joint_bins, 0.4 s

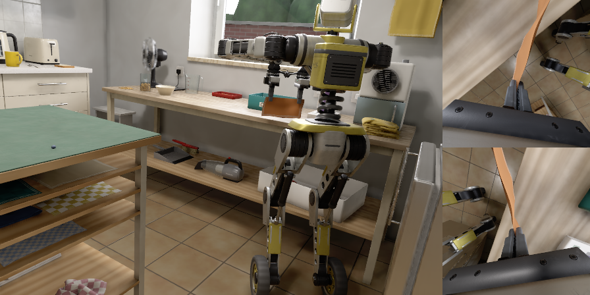R joints 83 20 -90 100 83 -88 -7, 401 -22 897, 0 0 -100, 100 -4 0, 2. L joints 86 40 -93 109 85 -85 -18, 408 133 898, 0 0 -100, -100 -3 0, 2. Torso joints 398. Base. Camera -1339 547 1121, 96 -10 -28, -8 -99 8

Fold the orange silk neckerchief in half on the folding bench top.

128 128 128 128 128 128 128 1 128 128 128 128 128 128 129 12 128 126 128 181
